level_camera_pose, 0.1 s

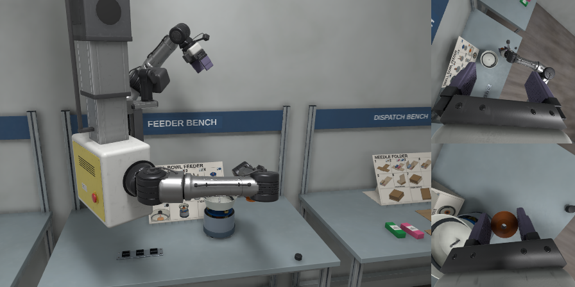R 184 698 1464, 32 84 44, 80 0 -60, 50. L -49 118 1525, 59 80 8, 40 -20 -90, 94. Base. Camera 922, 0 29 96, 100 -2 0
R546675616532584544580500440050 L488530631559580508540480410094 B500500500

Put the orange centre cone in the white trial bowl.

R533671621528584547586500448040
